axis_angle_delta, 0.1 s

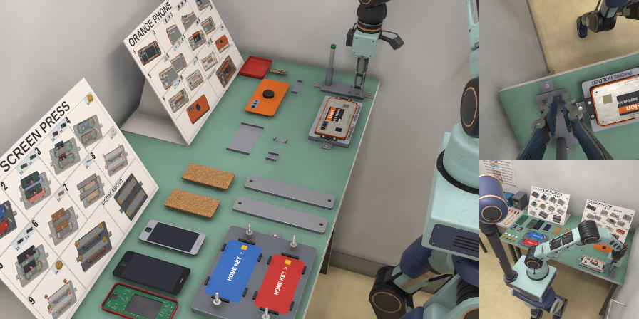R 326 -436 29, 0 0 -100, 0 100 0, 12. Base. Camera 177 984 933, 25 -72 -64, -94 -34 2

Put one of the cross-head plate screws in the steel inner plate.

position: 0.0 0.0 0.1
